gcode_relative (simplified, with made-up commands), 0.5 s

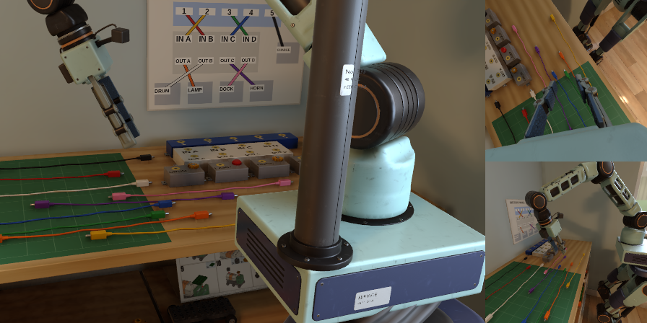R 439 255 179, -16 -43 -89, -95 31 1, 46. Base. Camera -597 453 501, 87 -37 -34, -37 -93 6

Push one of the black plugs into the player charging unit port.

G91 G1 X78.9 Y-20.8 Z-18.9 A-7.3 B2.3 C18.7 S46.0
